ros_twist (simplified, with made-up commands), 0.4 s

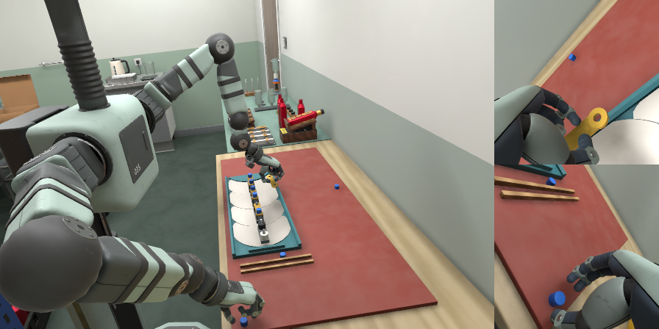R 364 -209 841, 0 0 -100, 91 42 0, 34, tips 13 16 104, 20 63 105, 5 62 105, -8 34 55. L 435 322 875, 0 0 -100, -94 -34 0, 7, tips 15 -24 91, 15 -51 92, 5 -37 54, -8 -35 49. Base. Camera 466 -693 1434, -10 90 -43, 99 6 -10

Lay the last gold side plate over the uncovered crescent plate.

right_twist: {linear: {x: 0.000, y: -0.001, z: 0.000}, angular: {x: 0.00, y: 0.00, z: 0.00}}
right_gripper: {position: 0.034}
right_thumb: {thumb_x: 0.000, thumb_y: 0.000, thumb_z: 0.000}
right_index: {index_x: 0.000, index_y: 0.000, index_z: 0.000}
right_middle: {middle_x: 0.000, middle_y: 0.000, middle_z: 0.000}
right_ring: {ring_x: 0.000, ring_y: 0.000, ring_z: 0.000}
left_twist: {linear: {x: -0.029, y: -0.232, z: 0.018}, angular: {x: 0.00, y: 0.00, z: -0.17}}
left_gripper: {position: 0.000}
left_thumb: {thumb_x: 0.000, thumb_y: 0.000, thumb_z: 0.000}
left_index: {index_x: 0.000, index_y: 0.000, index_z: 0.000}
left_middle: {middle_x: 0.000, middle_y: 0.000, middle_z: 0.000}
left_ring: {ring_x: 0.000, ring_y: 0.000, ring_z: 0.000}
cmd_vel: {linear: {x: 0.000, y: 0.000}, angular: {z: 0.000}}
